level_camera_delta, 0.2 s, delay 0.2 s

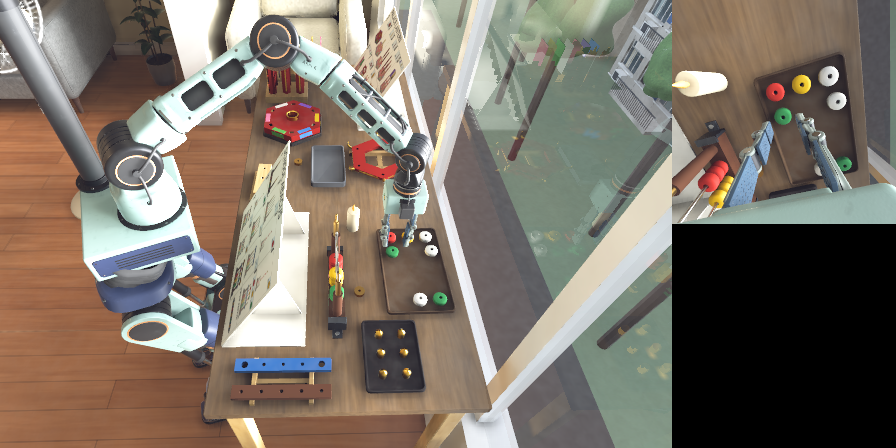R 173 848 692, -1 100 -1, 100 1 2, 42. Base. Camera 921, 2 75 66, 100 -2 0

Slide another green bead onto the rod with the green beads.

R500502500500500499500
